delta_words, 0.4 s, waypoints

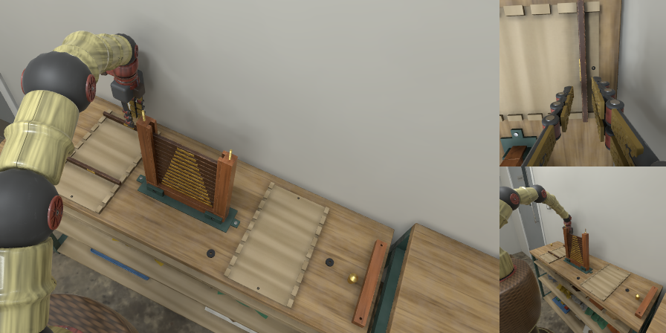R -248 1032 839, 0 100 0, 41 0 91, 27. Base. Camera 1103, 10 83 55, 99 -12 0

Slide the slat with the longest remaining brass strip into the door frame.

R right 1 down 36 away 2 cw 1 tipright 1 B500500500
